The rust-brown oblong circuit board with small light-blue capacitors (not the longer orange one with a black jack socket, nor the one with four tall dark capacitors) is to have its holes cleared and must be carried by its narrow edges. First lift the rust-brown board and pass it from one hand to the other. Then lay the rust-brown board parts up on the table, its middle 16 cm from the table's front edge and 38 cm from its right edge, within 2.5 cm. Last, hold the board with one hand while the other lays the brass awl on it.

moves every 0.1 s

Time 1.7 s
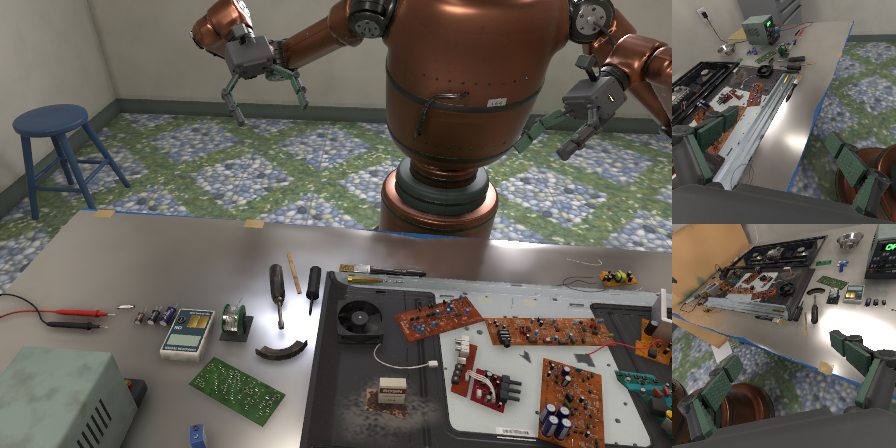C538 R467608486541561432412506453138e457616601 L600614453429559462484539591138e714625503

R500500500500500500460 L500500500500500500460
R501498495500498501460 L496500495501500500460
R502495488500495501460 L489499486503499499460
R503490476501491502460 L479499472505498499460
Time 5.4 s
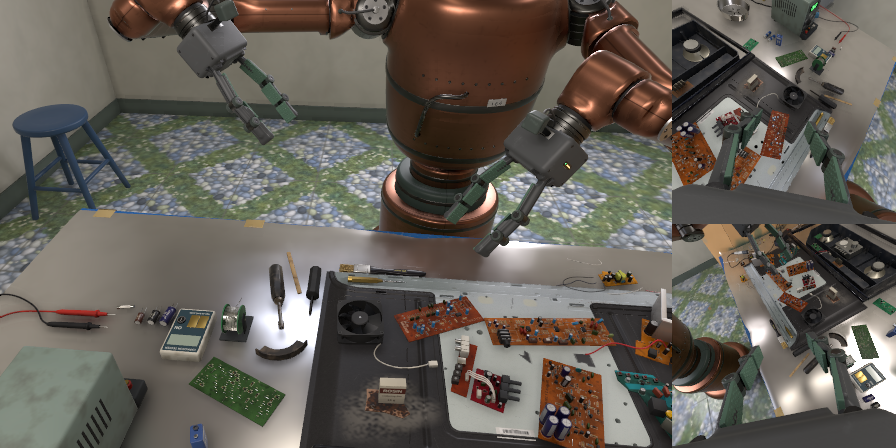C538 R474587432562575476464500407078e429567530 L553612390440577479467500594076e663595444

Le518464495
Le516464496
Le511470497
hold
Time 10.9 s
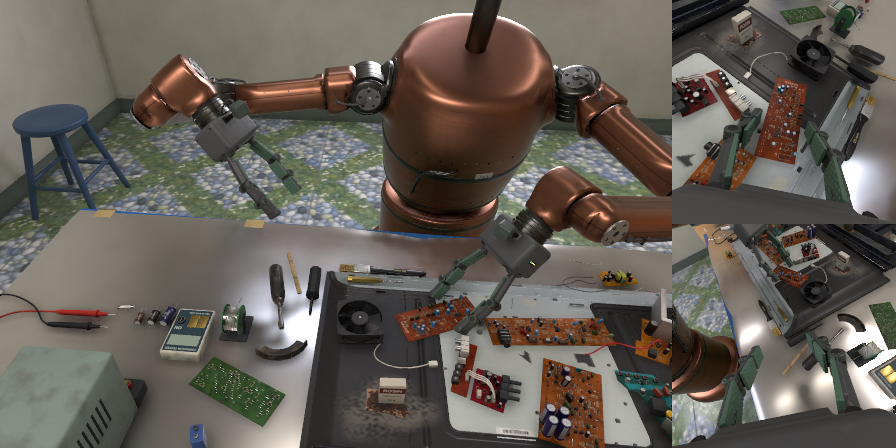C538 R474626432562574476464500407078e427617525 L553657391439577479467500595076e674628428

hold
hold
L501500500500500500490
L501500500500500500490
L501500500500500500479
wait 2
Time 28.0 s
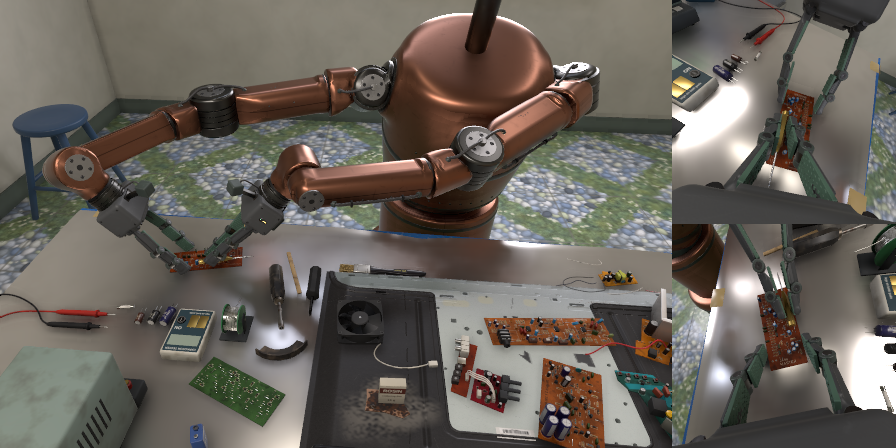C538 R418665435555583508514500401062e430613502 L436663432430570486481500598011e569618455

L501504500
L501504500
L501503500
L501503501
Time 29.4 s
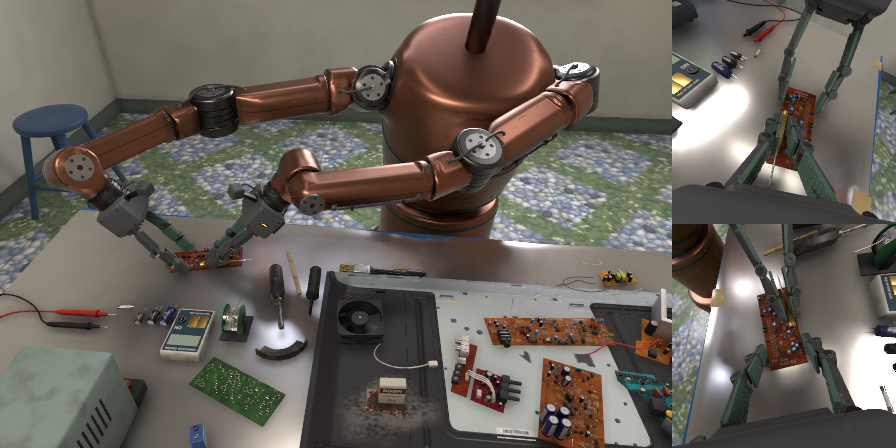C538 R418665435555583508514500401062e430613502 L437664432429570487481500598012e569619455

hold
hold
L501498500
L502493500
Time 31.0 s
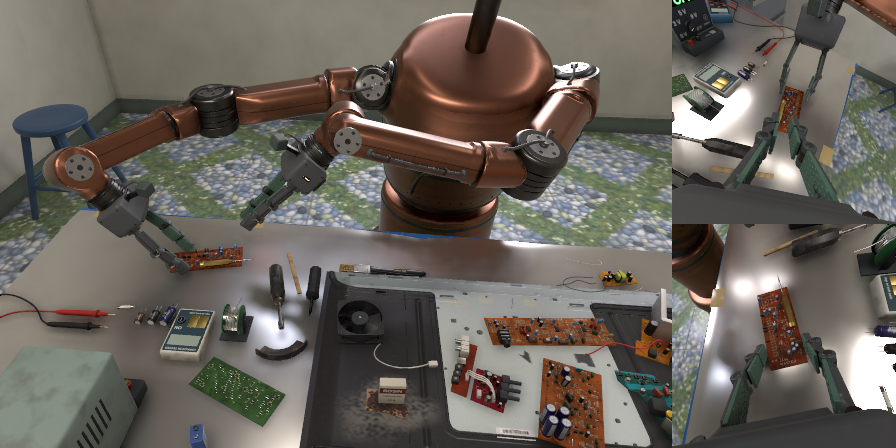C538 R418665435555583508514500401062e430613502 L458641436429569486481500598018e590610435

hold
R500499501500500500518 L500499500500500500530
hold
hold
hold
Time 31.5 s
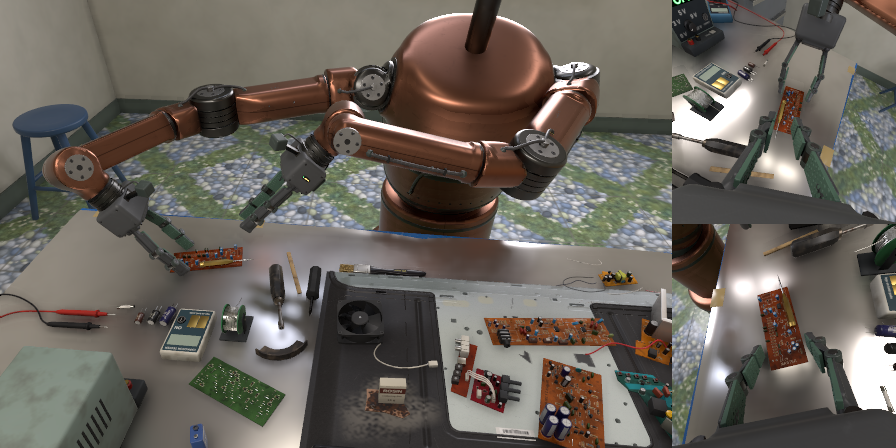C538 R418665435555583508514500401076e430613502 L457641436429569486481500598033e590610435

R501499500
hold
hold
hold
R501497500
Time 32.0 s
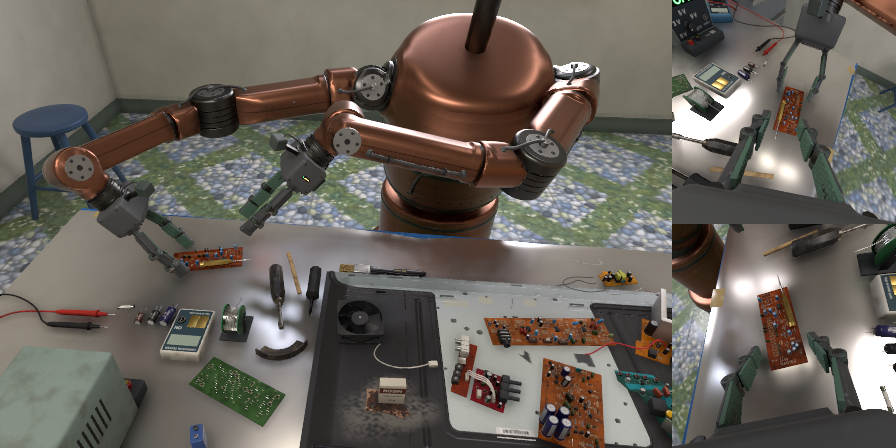C538 R418665435555583508514500401080e430613502 L457641436429569486481500598048e590610435

R500493500
R500486501
R500476503500501500500
R500468508500503500500
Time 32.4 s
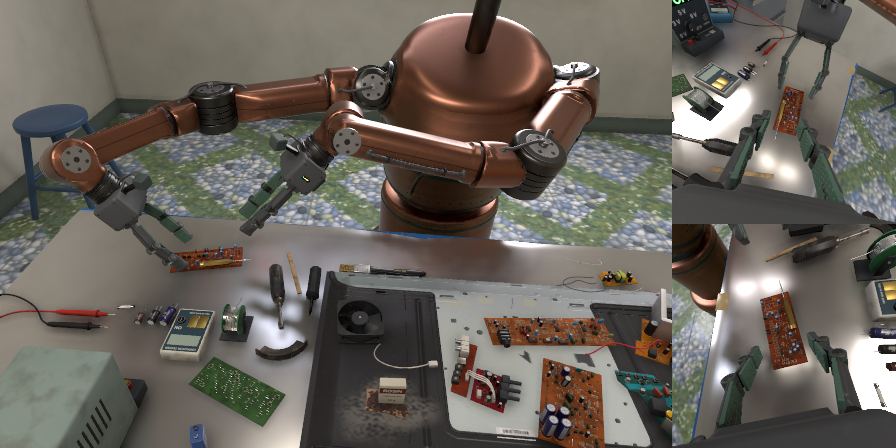C538 R418659435555583507513500401080e430611502 L457641436429569487481500598048e590610435

R499462517500506500500e495469526
R498462525500509500500
R498463530500510500500
R499467528500509500500e506435537
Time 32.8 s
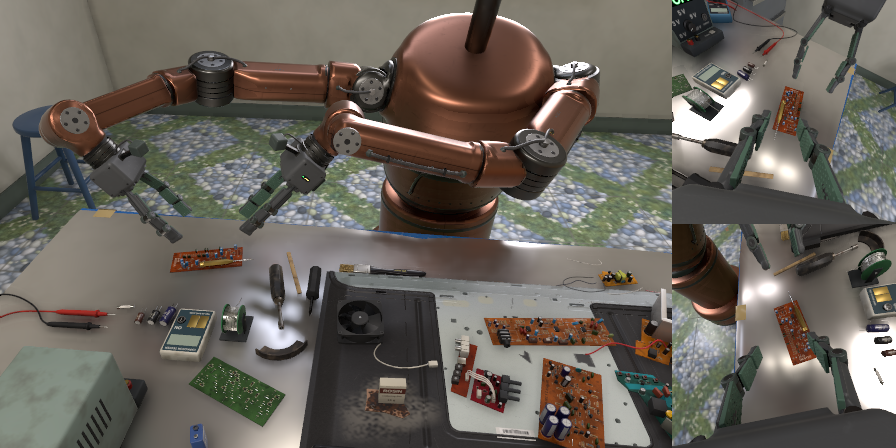C538 R417647444555583501503500400080e428598514 L457641436429569487481500598048e589610435

R500474522500507500500
R501482515500506500500
R501490507e511466503
R500496503
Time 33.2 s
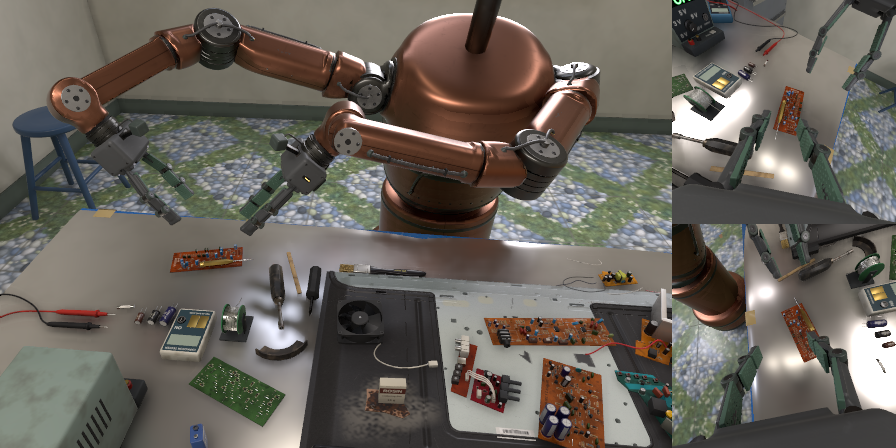C538 R417641448555583498497500400080e432578520 L458641436429569486481500598048e590610435

hold
L501499501
hold
hold
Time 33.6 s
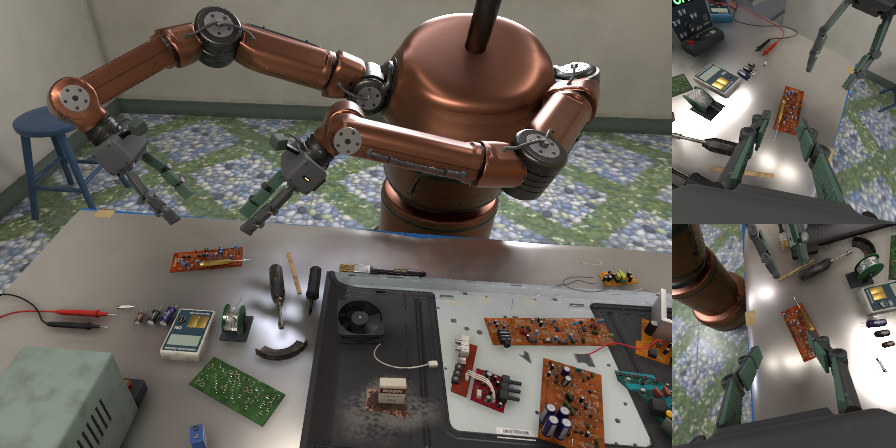C538 R417641448555583498496500400080e433577520 L458641436429569486481500598048e590610435

hold
hold
hold
hold
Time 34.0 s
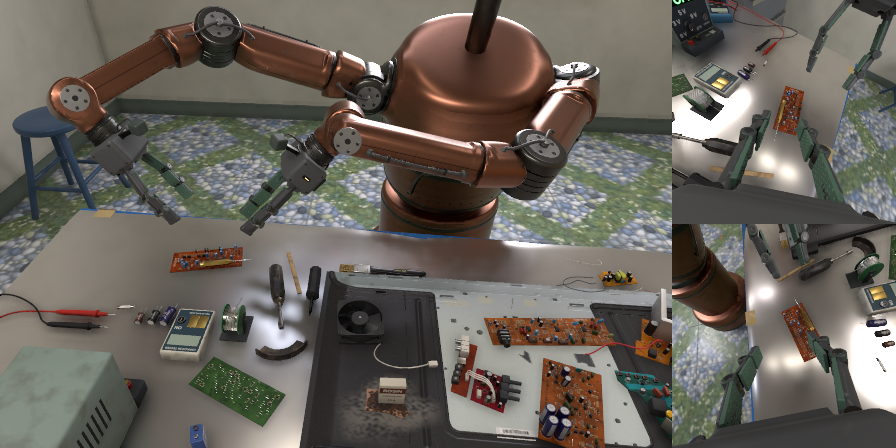C538 R417641449555583498496500400080e433577520 L458641436429569487481500598048e590610435

done
